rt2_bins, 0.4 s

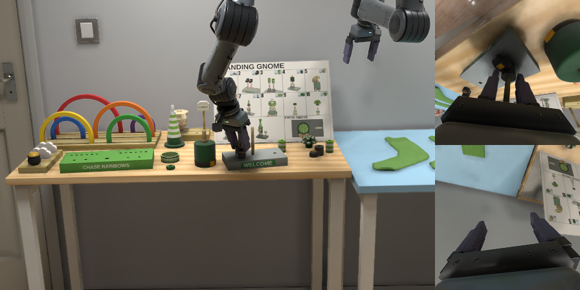R 335 -301 273, 31 0 -95, -1 100 0, 94. L 188 236 63, 17 -34 -93, 89 46 -1, 37. Base. Camera -1499 984 614, 89 -35 -29, -38 -93 -3

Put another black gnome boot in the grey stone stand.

0 128 128 128 128 128 128 0 127 129 135 128 128 128 155 128 128 128
